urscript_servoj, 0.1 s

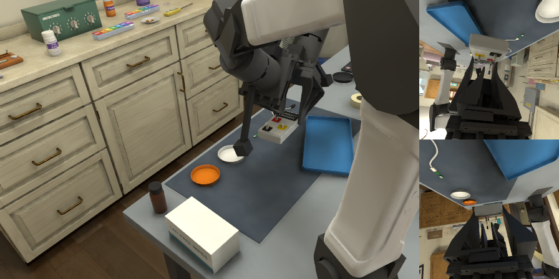R joints 45 5 113 28 60 -35, 293 20 95, 0 70 -71, -100 0 0, 49. L joints 30 -4 117 36 46 -49, 306 50 124, -3 -78 -62, 100 -3 -1, 18. Camera 48 559 464, 53 -62 -58, -79 -60 -9
servoj([0.7816, 0.0823, 1.9684, 0.4854, 1.0516, -0.6191]) # right
rq_move(87) # right
servoj([0.5222, -0.0685, 2.0408, 0.6364, 0.8045, -0.8511]) # left
rq_move(194) # left

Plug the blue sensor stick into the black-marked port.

rq_move(121) # right
servoj([0.5220, -0.0657, 2.0358, 0.6440, 0.8041, -0.8503]) # left
